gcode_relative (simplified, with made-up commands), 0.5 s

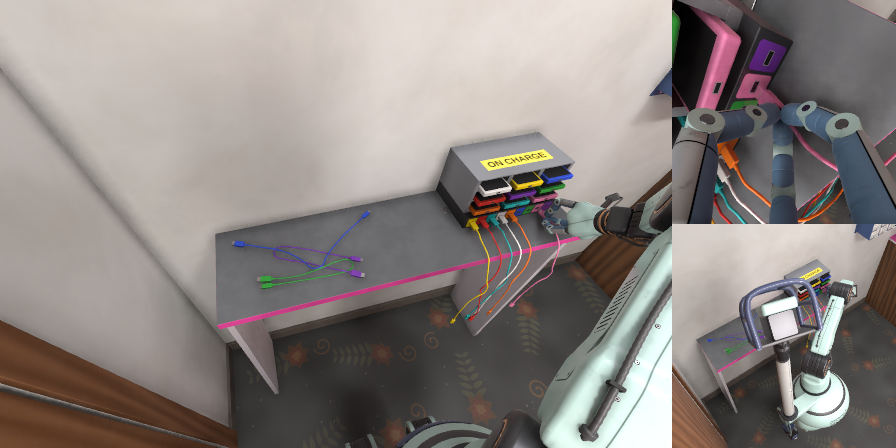R 432 -540 875, 69 -2 -72, -72 1 -69, 0, tips 0 -12 143, 6 2 145, -6 2 145. Base. Head -15 50. Camera 47 190 1524, 62 -17 -77, -26 -97 0

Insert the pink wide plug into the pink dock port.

G91 G1 X7.3 Y-0.3 Z-0.2 A0.0 B0.0 C0.0 S0.0
